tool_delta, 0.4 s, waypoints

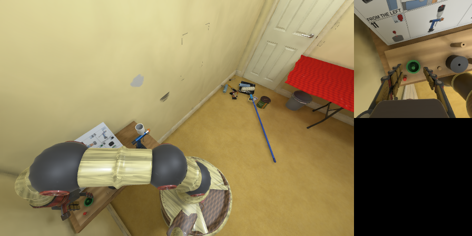R -532 873 57, -1 100 0, 81 1 59, 63. Base. Camera 950, 0 80 60, 100 -1 0

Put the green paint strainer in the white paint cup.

R499502526500500500461
